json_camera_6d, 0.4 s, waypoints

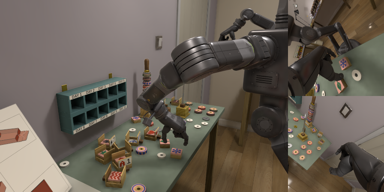R 533 -322 1375, 1 96 29, -94 -9 33, 35, tips 15 13 124, 15 81 126, 6 43 74, -10 40 66, -22 39 59. L 129 189 866, 8 83 55, -96 -8 25, 44, tips 15 -6 124, 15 -87 125, 6 -43 74, -10 -40 66, -22 -39 60. Base. Camera 499, -1 -96 -29
{"right": {"position": [0.533, -0.322, 1.375], "rotation": [-0.343, 0.274, -0.898, -0.939, -0.088, 0.332], "gripper": 0.035, "thumb": [0.015, 0.013, 0.124], "index": [0.015, 0.081, 0.126], "middle": [0.006, 0.043, 0.074], "ring": [-0.010, 0.040, 0.066], "little": [-0.022, 0.039, 0.059]}, "left": {"position": [0.129, 0.189, 0.866], "rotation": [-0.253, 0.555, -0.793, -0.964, -0.078, 0.253], "gripper": 0.044, "thumb": [0.015, -0.006, 0.124], "index": [0.015, -0.087, 0.125], "middle": [0.006, -0.043, 0.074], "ring": [-0.010, -0.040, 0.066], "little": [-0.022, -0.039, 0.060]}, "base": [0.000, 0.000, 0.000]}

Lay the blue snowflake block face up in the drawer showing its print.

{"right": {"position": [0.533, -0.322, 1.375], "rotation": [-0.343, 0.273, -0.899, -0.939, -0.088, 0.332], "gripper": 0.035, "thumb": [0.014, 0.012, 0.124], "index": [0.015, 0.081, 0.126], "middle": [0.006, 0.044, 0.073], "ring": [-0.010, 0.040, 0.065], "little": [-0.021, 0.039, 0.059]}, "left": {"position": [0.135, 0.191, 0.866], "rotation": [-0.266, 0.563, -0.783, -0.960, -0.077, 0.271], "gripper": 0.044, "thumb": [0.015, -0.007, 0.124], "index": [0.015, -0.088, 0.125], "middle": [0.006, -0.044, 0.073], "ring": [-0.010, -0.040, 0.066], "little": [-0.022, -0.039, 0.060]}, "base": [0.000, 0.000, 0.000]}
